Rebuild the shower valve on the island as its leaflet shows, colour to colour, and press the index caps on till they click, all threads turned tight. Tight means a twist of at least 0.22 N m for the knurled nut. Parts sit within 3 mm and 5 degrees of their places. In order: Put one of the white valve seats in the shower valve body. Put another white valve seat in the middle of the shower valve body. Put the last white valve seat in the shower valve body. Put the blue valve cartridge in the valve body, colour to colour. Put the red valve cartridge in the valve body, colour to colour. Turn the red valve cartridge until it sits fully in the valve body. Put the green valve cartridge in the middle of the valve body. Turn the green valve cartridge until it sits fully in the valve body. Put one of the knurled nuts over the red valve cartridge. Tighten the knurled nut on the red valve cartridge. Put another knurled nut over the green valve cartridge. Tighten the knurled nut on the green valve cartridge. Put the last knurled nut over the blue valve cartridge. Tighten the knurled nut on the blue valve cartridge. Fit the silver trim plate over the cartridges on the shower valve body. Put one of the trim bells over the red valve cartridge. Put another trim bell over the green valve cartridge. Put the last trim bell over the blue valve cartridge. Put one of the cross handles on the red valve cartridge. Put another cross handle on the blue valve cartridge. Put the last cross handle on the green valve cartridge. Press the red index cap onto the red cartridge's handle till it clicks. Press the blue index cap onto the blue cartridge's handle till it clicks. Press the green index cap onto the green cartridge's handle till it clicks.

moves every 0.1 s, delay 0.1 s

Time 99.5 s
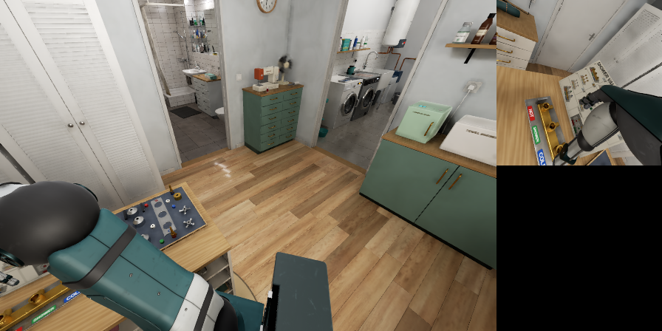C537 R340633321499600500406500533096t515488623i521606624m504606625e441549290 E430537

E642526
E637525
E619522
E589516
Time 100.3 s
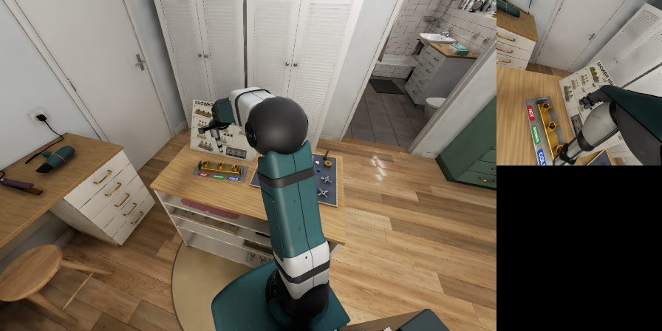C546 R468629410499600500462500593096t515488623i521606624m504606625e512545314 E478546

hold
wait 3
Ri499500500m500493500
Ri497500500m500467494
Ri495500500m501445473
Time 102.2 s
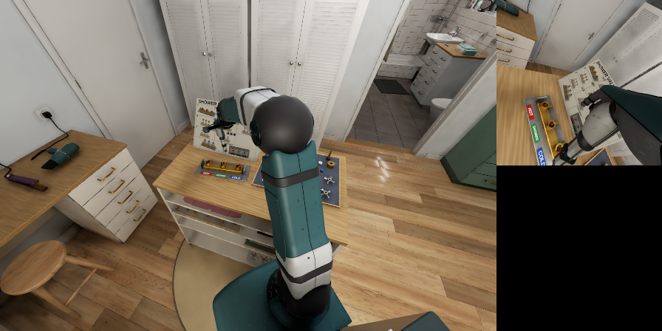C546 R472630410499600500465499594066t515490624i515598625m506544574e513545314 E479546

R521510503501504500500t500513501i500486492
R527512503500505500500t500508500i501487484
R532514503500506500500i501489487
R535515503501506500500t500500497i501490491
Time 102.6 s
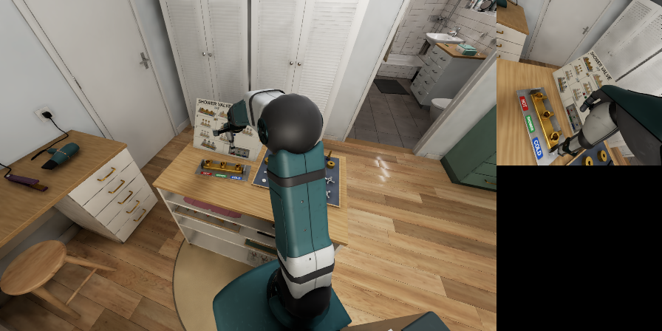C546 R483634411499600501472498596042t515504625i516577610m506544574e517544313 E479546

R536516503501506499500t500504494i501491498
R536517503500507499500t501510486i501495500
R535517503500507500500t500511483i500496500
R535516504501507500500t500510487
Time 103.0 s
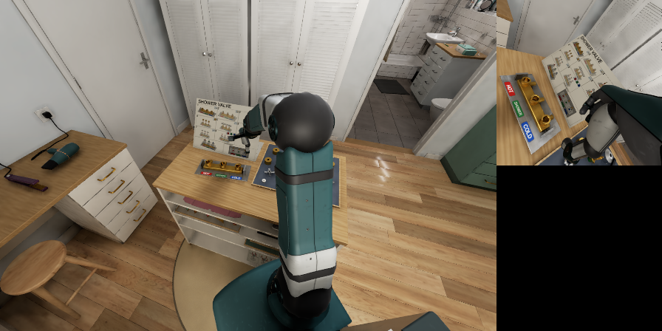C546 R500641411499600502482497598028t516514613i517570608m506544574e521544314 E479546

R535516503501507499500t500509494i500499500
R535516503501507499500t501508499
R535517503501508499500t500503499i501495498m500500499
R535516504501508499500i500499500m501500500
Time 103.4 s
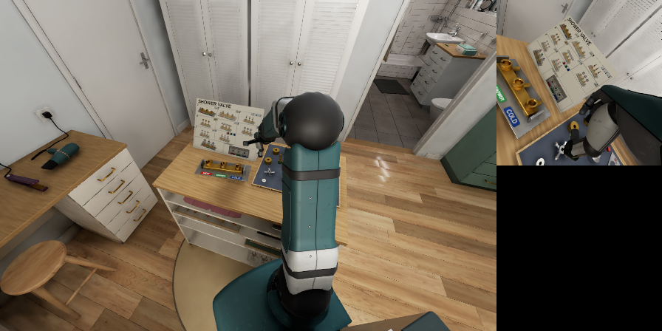C546 R518648413500600504494496600018t516523606i517567607m506544574e525545317 E479546

R535516503500508499500t500500499i500499499
R534516503500508499500t501508498i501494498m500500498
R533516503501508499500t501503500i500502500m499500500
R533517503501507499500t500502500i500499500
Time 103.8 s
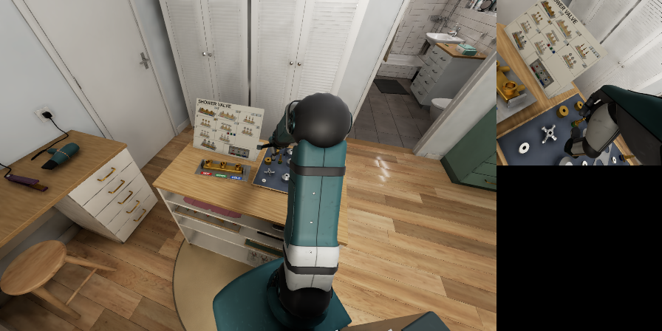C546 R532654413500600505504495600012t517527605i518564606m506544573e531547320 E479546

R532517504501507499500t500498501i499505502
R532516504501507499500m500500501
R532516504500507499500
R531516504500507499500
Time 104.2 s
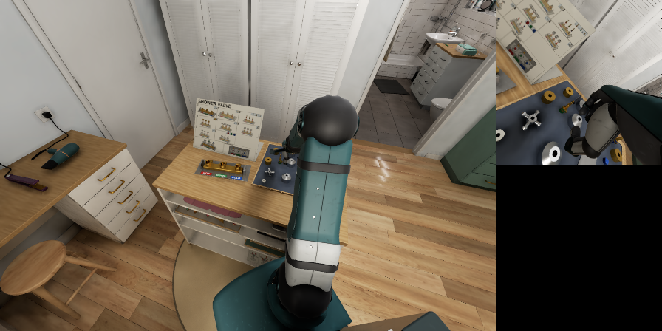C546 R549661414501600506514494599016t517525606i517569608m506544574e537550324 E479546

R529515503501507499500
R524513503501506499500
R518511504500505499500
R514510504500504499500
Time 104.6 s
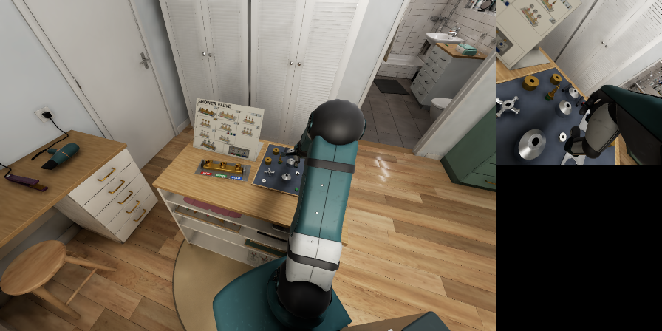C546 R562666414502600506522493597016t517525606i517569608m506544574e542554328 E479546

R511508504500504499500
R504506503
hold
hold
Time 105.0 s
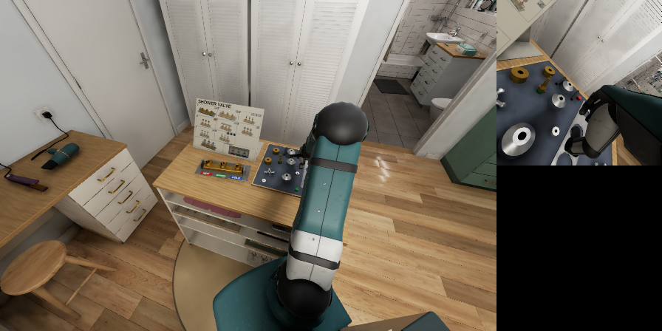C546 R567668414502600506525493597016t517525606i517569608m506544574e544555329 E479546

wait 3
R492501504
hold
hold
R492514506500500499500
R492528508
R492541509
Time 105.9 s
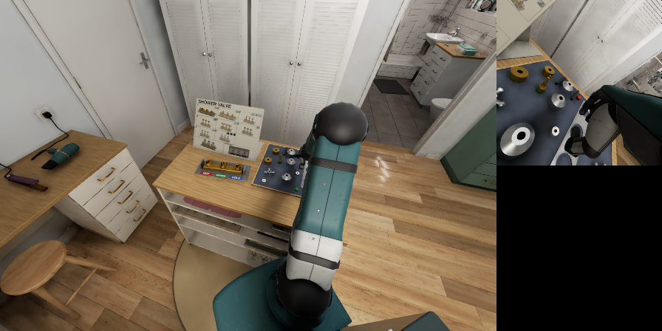C546 R567672415503600507525493597016t517525606i517569608m506544574e545559332 E479546

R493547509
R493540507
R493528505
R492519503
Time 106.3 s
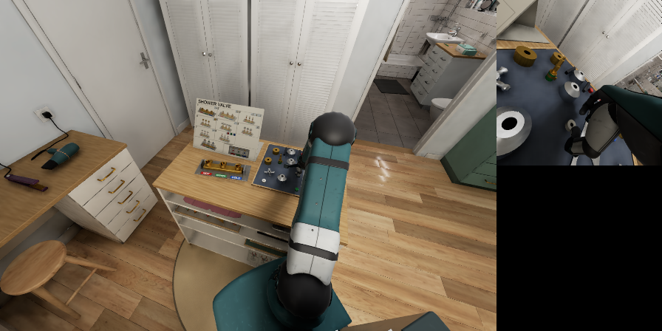C546 R567689417503600506525493597016t517525606i517569608m506544574e547569340 E479546

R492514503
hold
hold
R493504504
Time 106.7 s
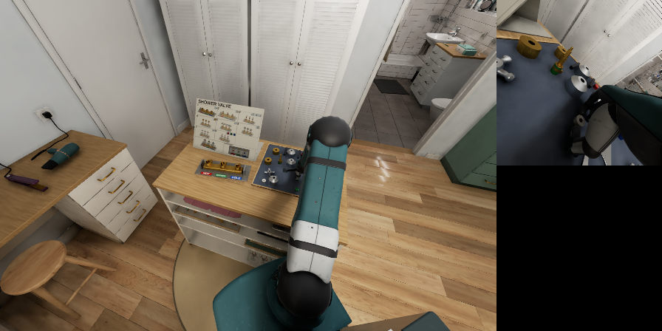C546 R567693417503600507525493597016t517525606i517569608m506544574e548571342 E479546

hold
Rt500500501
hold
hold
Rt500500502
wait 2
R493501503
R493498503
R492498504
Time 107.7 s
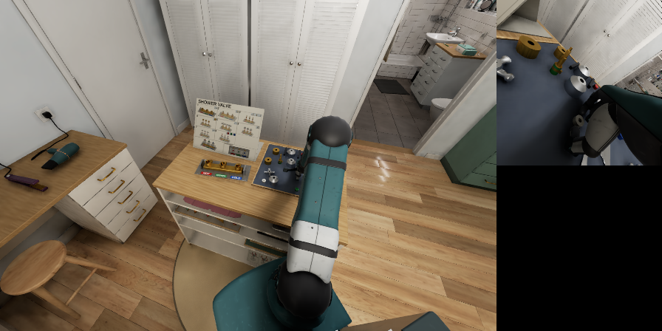C546 R567692417503600507525493597016t517525608i517569608m506544574e548570341 E479546

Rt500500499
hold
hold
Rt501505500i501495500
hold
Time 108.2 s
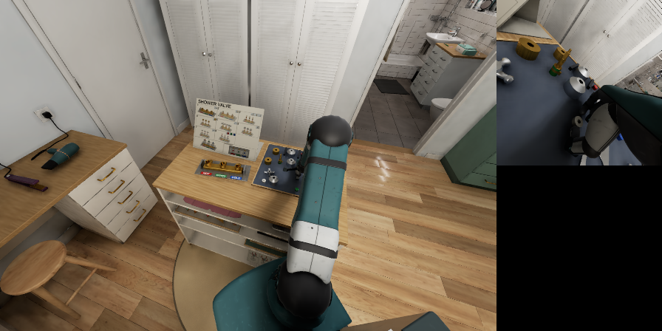C546 R567691417503600507525493597013t517528607i518567608m506544574e547570341 E479546

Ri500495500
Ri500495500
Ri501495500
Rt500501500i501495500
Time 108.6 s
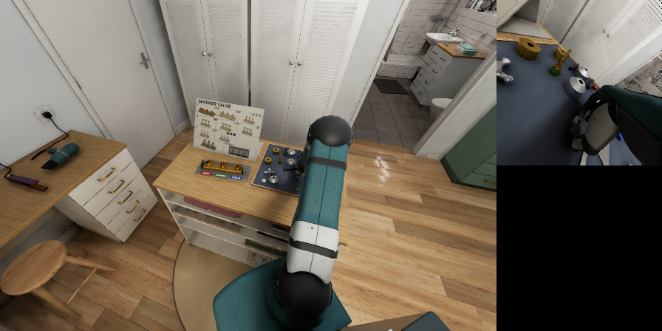C546 R567691417503600507525493597008t518530607i518562608m506544574e547570341 E479546

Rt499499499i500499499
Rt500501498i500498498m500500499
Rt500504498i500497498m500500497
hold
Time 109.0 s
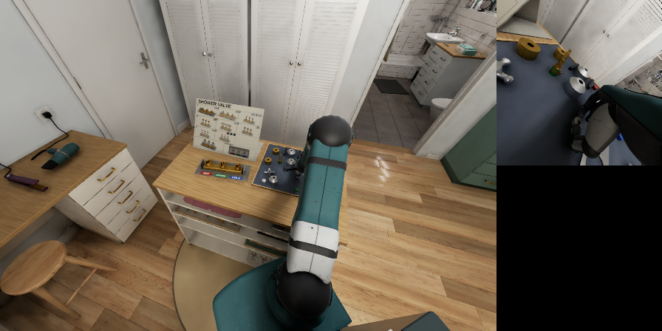C546 R567691417503600507525493597007t518530606i518561607m506544573e547570341 E479546

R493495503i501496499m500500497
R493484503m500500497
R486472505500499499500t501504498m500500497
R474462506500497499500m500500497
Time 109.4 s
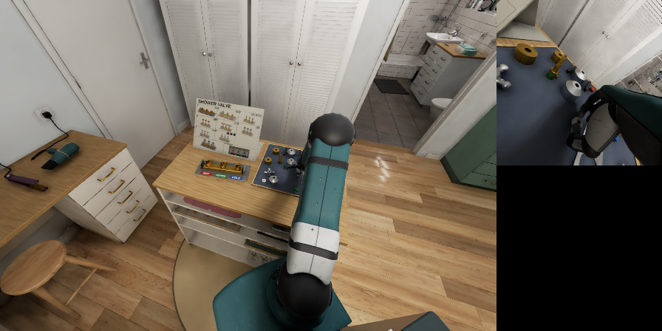C546 R566684417503600507524492597007t518531607i519561608m506544569e546565338 E479546

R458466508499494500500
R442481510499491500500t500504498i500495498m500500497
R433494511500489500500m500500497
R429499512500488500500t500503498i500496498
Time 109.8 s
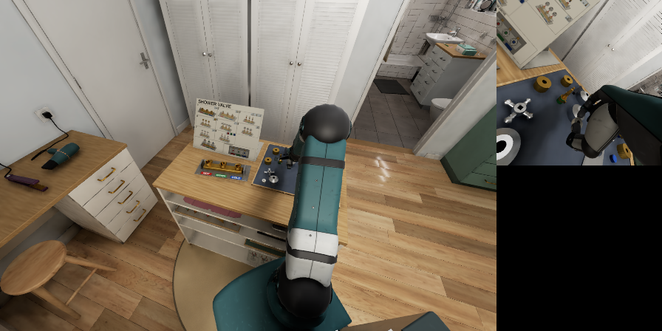C546 R543674420502600507509492599006t518531607i518560608m506544565e537559334 E479546

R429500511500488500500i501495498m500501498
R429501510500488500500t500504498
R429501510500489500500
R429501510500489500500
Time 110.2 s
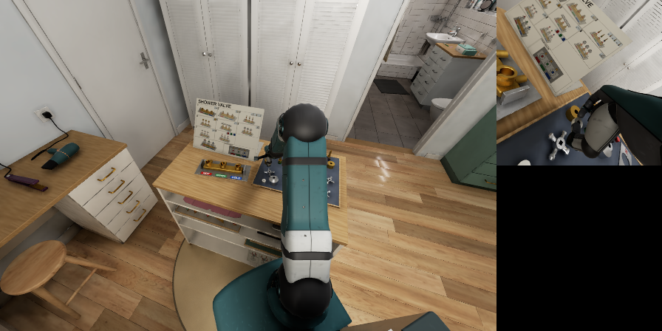C546 R518673423501600507493493599006t518531607i518560608m506545564e525560336 E479546

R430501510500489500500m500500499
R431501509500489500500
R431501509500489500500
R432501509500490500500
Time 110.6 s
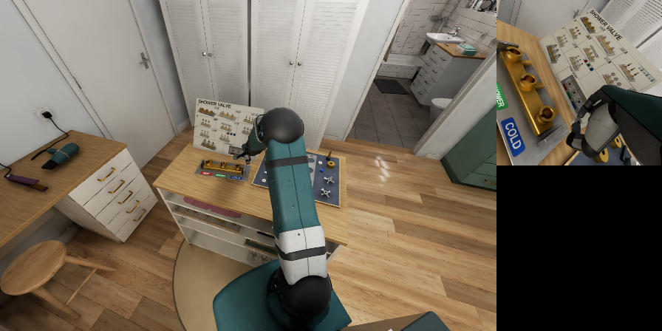C546 R490673426500600507476493597006t518531607i518560608m506545563e514564338 E479546

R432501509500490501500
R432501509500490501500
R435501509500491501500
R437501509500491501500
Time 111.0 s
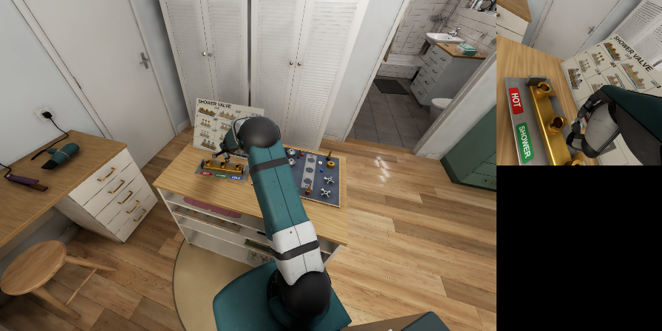C546 R462673429498600506462493592006t518531607i518560608m506545563e502572340 E479546

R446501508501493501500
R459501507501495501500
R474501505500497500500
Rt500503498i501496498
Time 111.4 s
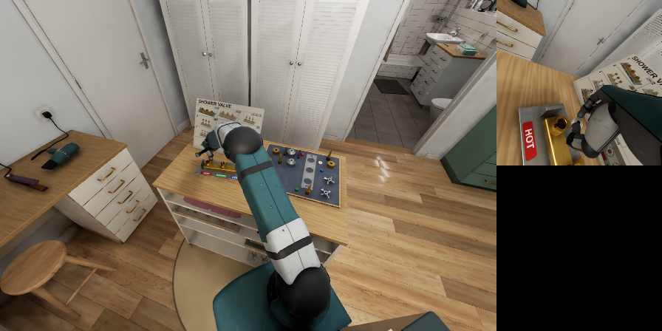C546 R445672431498600506454493589006t518531607i518560608m506545563e495579341 E479546

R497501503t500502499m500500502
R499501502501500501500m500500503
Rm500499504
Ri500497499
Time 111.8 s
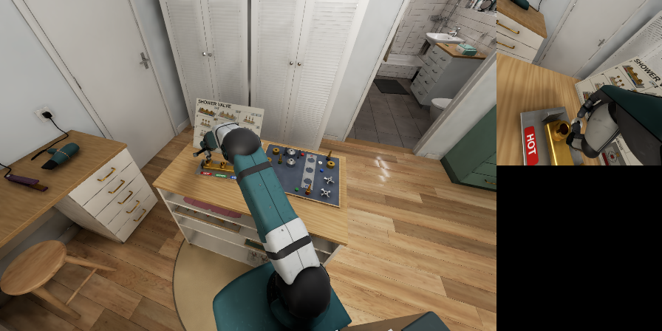C546 R444672431497600507454492589006t518531607i518560608m506544566e494579341 E479546

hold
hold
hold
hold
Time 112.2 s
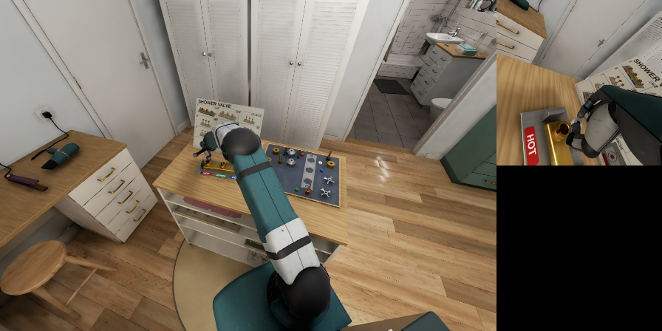C546 R444672431497600507454492589006t518531607i518560609m506544567e494579341 E479546

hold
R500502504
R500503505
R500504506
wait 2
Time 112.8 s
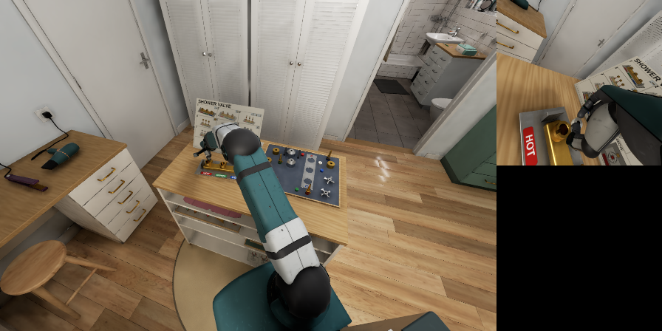C546 R444673432497600507454492589006t518531607i518560609m506544567e494580341 E479546

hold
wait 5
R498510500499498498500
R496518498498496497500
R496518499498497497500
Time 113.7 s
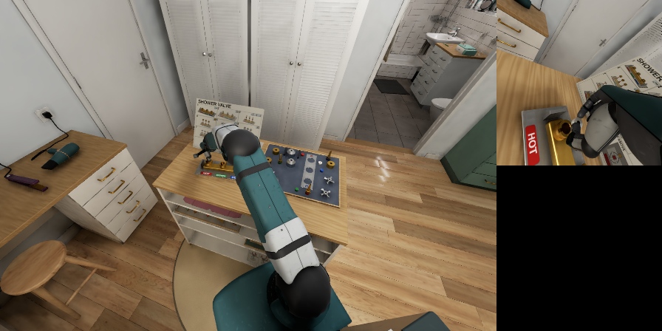C546 R443677431500600506451495587006t518531607i518560609m506544567e493582342 E479546

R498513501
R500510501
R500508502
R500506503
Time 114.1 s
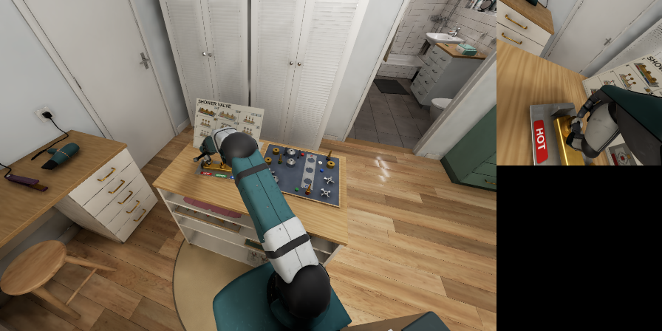C546 R443680430500600505451496587006t519531607i518560608m506544567e493584343 E479546

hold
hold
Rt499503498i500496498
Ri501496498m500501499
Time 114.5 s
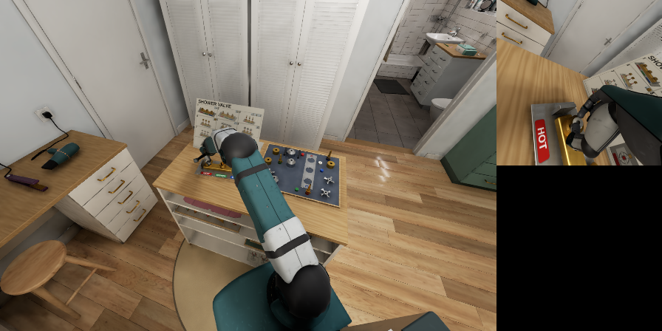C546 R443681430500600505451496587006t519531607i518560608m506544567e493584343 E479546

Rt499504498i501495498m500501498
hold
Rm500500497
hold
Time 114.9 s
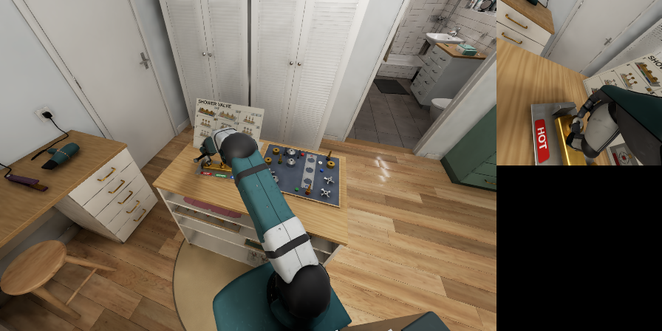C546 R443681430500600505451496587006t519531607i518560608m506545564e493584343 E479546

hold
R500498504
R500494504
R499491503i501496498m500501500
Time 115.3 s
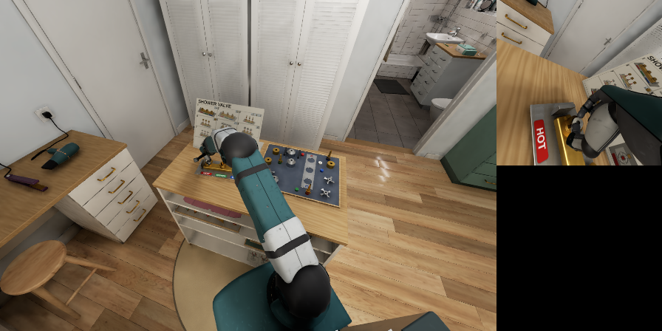C546 R443679430500600505451496587006t518531607i518560608m506544563e493583342 E479546

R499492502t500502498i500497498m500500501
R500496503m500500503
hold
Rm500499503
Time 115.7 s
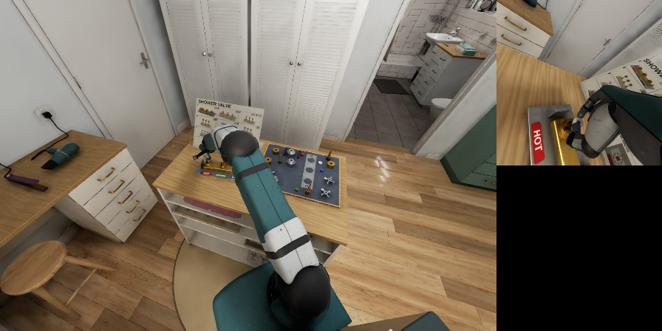C546 R443676430500600505451496587006t518531607i518560608m506544566e493581342 E479546

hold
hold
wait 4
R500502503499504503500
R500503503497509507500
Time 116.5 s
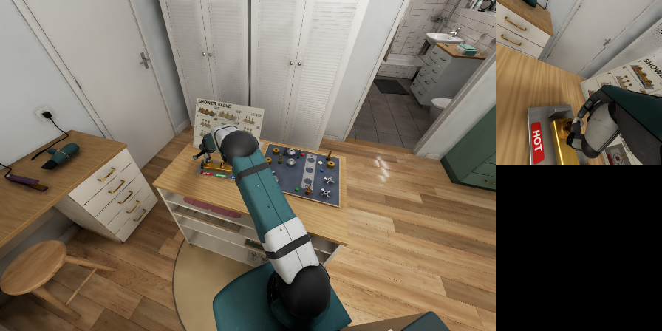C546 R443676430500600505451495587006t518531607i518560608m506543567e493581342 E479546

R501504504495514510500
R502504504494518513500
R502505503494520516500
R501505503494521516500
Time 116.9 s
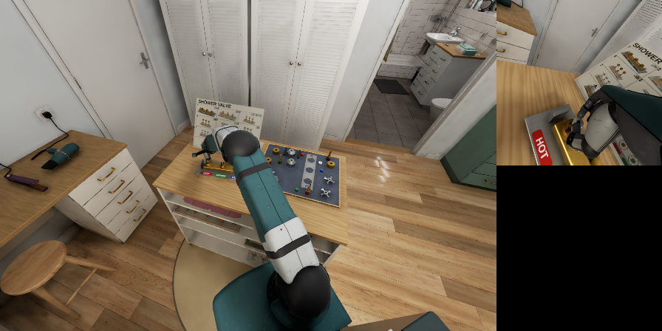C546 R443677430480598499478496597006t518531607i518560608m506543567e494581342 E479546

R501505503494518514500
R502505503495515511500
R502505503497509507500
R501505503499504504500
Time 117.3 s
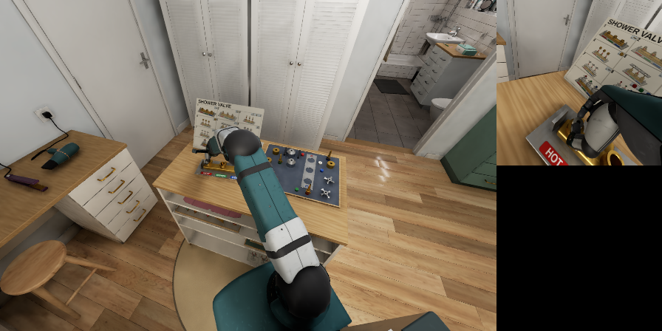C546 R443678430464593499499501600006t518531607i518560608m506543567e495581342 E479546

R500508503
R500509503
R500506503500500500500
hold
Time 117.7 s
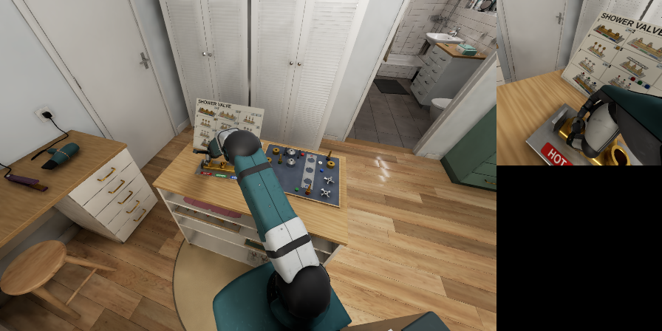C546 R443681430462593499502502600006t518531607i518560608m506543567e495582343 E479546

hold
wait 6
Rt500501499i500498499
Rt500499500i500499500
Rt500498500i500502500
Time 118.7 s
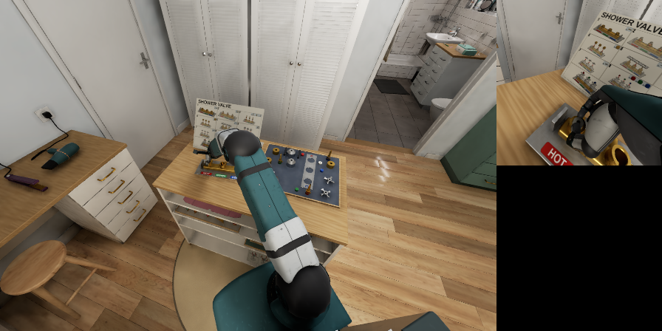C546 R443681430462593499502501600006t518531607i518560608m506543567e495582343 E479546

Rt500495501i500505500
Rt499495500i499508500m500500502
Ri499506500m500500504
Rt499499499i499503499m500500505
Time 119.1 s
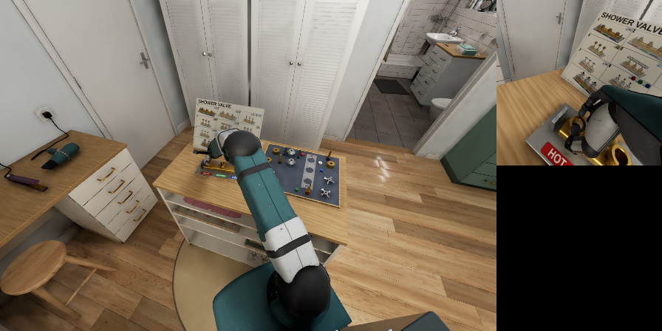C546 R443681430462593499502501600015t518526607i517567608m506543569e495582343 E479546

Rm500500504
Rm500500503
hold
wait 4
R504491501t500499500
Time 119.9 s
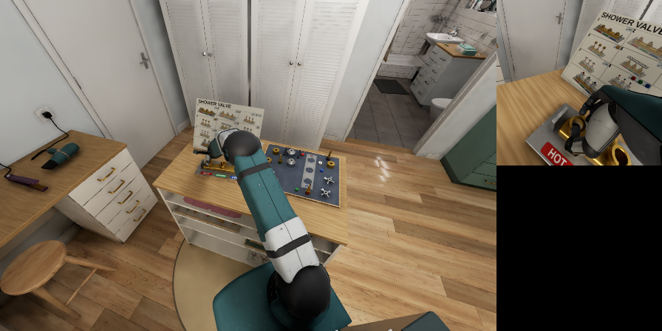C546 R443681430462593499502501600015t517526606i517568607m506543574e495582343 E479546

R511481498500499498500m500500501
R531484492501498495500
R550495486503497493500
R559500482503497492500
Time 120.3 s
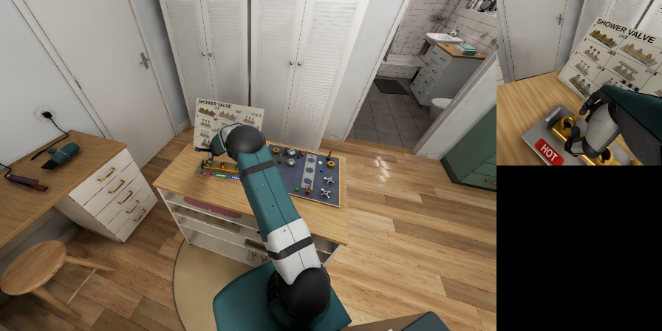C546 R456675426468595501499499600016t517525606i517568607m506543574e501572339 E479546

R561501481502497491500
R562501481502498490500
R562502481502498490500
R563502480502499490500
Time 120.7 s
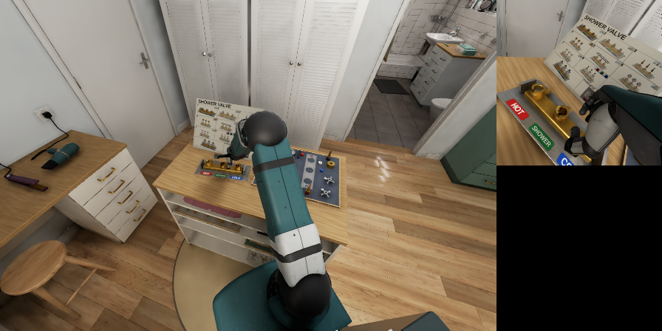C546 R480674418479598504496495600016t517525606i517568607m506543574e512561335 E479546

R563502480501500490500
R561502481500500490500
R557502482500500490500
R546502486500500492500
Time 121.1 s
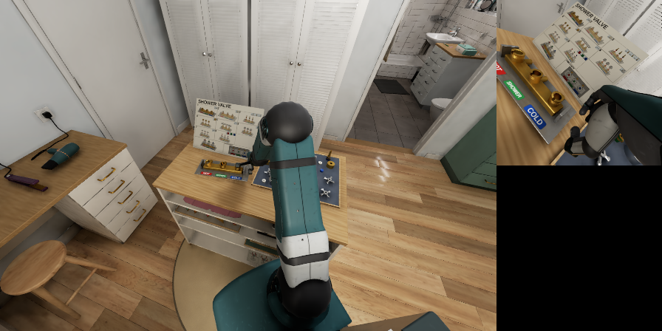C546 R508674409493600507495493600016t517525606i517568607m506543574e523555330 E479546

R532502491500501494500
R516502496
R503502500499500498500
hold
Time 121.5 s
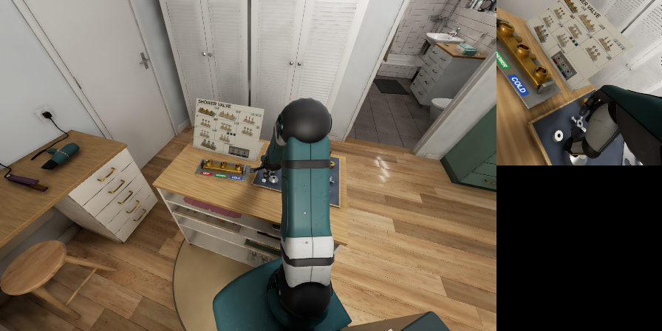C546 R521675405500600507495493600016t517525606i517568607m506543574e526553328 E479546

hold
R496501502
hold
hold
hold
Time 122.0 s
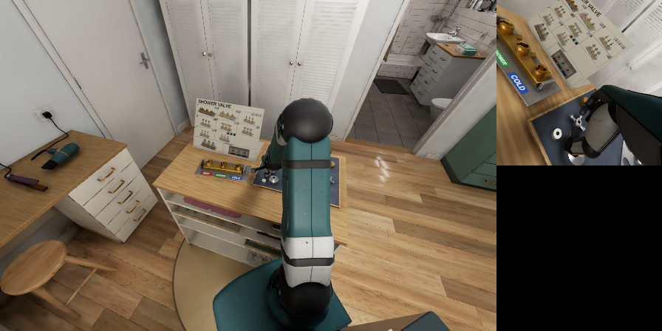C546 R521675405500600506494494600016t517525606i517568607m506543574e527553328 E479546

hold
hold
R493502501
R492502501500500500500
R492501501
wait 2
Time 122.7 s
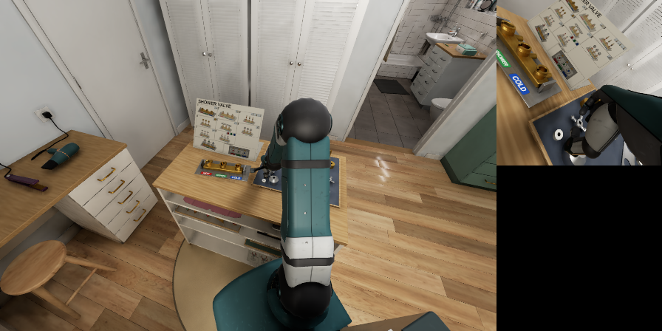C546 R520674405500600507494493600016t517525606i517568607m506543574e526553328 E479546

R495502501
hold
R496508500
R497518499
R497527499500501500500
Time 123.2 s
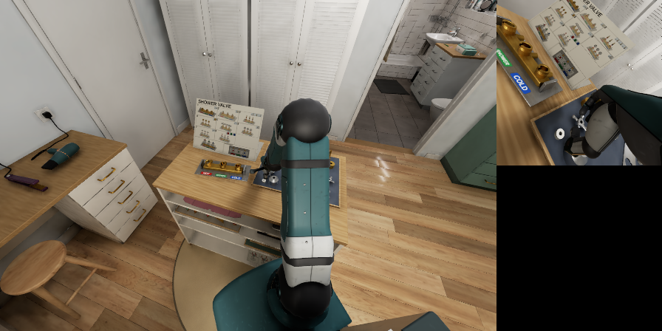C546 R520678405500600506494494600016t517525606i517568607m506543574e526555330 E479546

R497533499
R496532499
R496525500
R496515501
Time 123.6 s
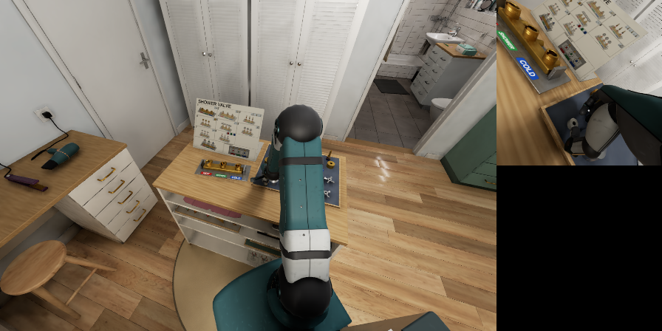C546 R521690404500600506495494600016t517525606i517568607m506543574e526562338 E479546

R495507502
R495502502
hold
hold
Rt500505500i500495500
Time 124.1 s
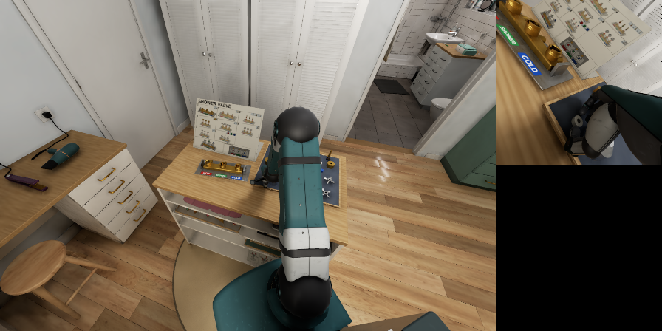C546 R521691404500600507495493600016t517525606i517568607m506543574e526563339 E479546

hold
hold
Ri501495500
Rt500502500i500495500
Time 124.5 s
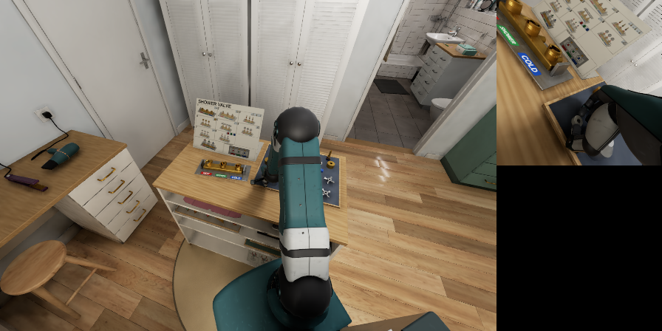C546 R521691404500600507495493600008t517530606i518563608m506543574e526563339 E479546

Rt500498500i500495500
Rt500499500i500499500
Rt500501499i500498499m500500499
Rt501504498m500500497
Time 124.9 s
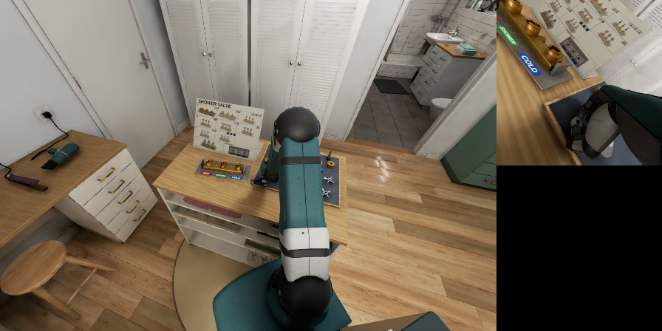C546 R521691404500600507495493600008t517529606i518560608m506543574e526563339 E479546

Ri501496498
R495495501t501503499m500500497
R494483501t500503499i501495498m500500497
R481474501500497500500m500500497
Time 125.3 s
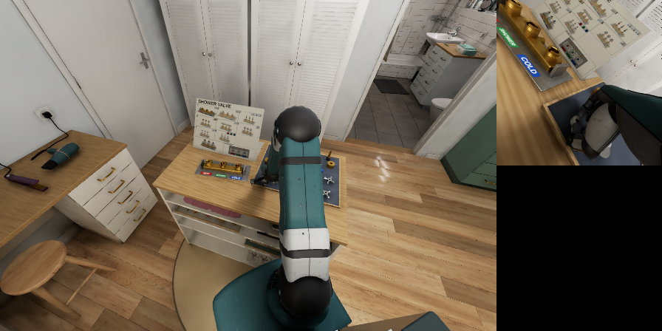C546 R520687404500600507495493600006t518531607i518560608m506543570e526561336 E479546

R461472500500493500500m500500497
R444477505499489500500
R435485512499488500500m500500497
R433491521499488500500
